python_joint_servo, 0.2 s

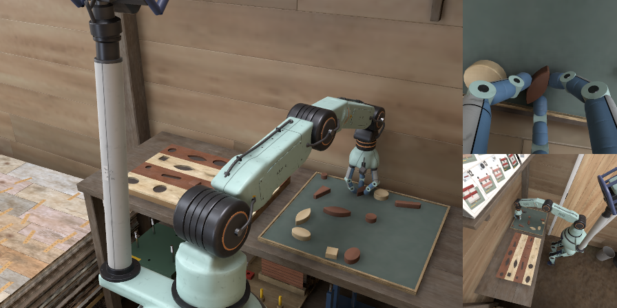R joints 8 67 38 1 68 -83, 677 -92 29, 0 0 -100, 25 97 0, 25, tips 0 -20 147, 17 10 147, -19 11 147. Torso joints 286. Base. Camera -691 -475 904, 74 47 -48, 52 -85 -3
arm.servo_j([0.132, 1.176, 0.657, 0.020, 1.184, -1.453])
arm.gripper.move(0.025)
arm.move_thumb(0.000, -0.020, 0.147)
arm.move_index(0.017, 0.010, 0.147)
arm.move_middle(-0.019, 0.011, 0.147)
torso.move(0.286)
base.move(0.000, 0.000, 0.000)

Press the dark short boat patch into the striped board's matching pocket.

arm.servo_j([0.132, 1.174, 0.659, 0.020, 1.185, -1.453])
arm.gripper.move(0.009)
arm.move_thumb(0.000, -0.015, 0.145)
arm.move_index(0.014, 0.008, 0.145)
arm.move_middle(-0.016, 0.009, 0.145)
